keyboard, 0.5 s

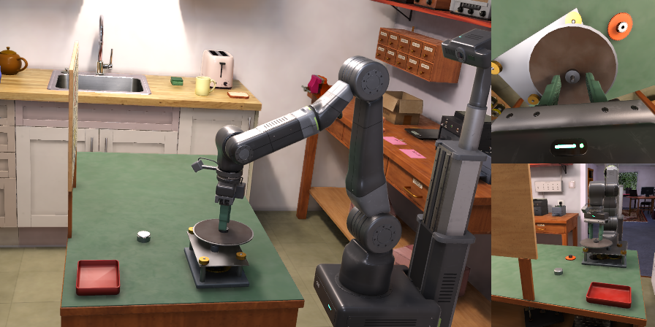R 12 683 1524, 0 100 0, 13 0 99, 42. Base. Camera 798, 3 32 95, 99 -10 0

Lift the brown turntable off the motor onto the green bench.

> f11 s1
